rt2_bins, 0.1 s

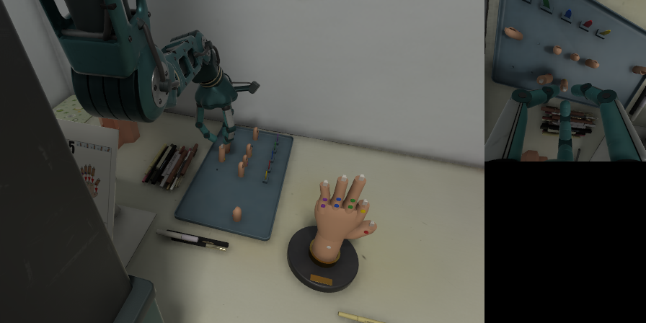R 419 -7 82, -9 -14 -99, -99 16 6, 23, tips 0 -20 152, 17 10 152, -17 10 152. Base. Camera -163 -214 553, 72 19 -67, 28 -96 3

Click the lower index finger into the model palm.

0 128 128 127 128 128 128 215 128 128 128 128 128 128 128 128 128 128 128 128
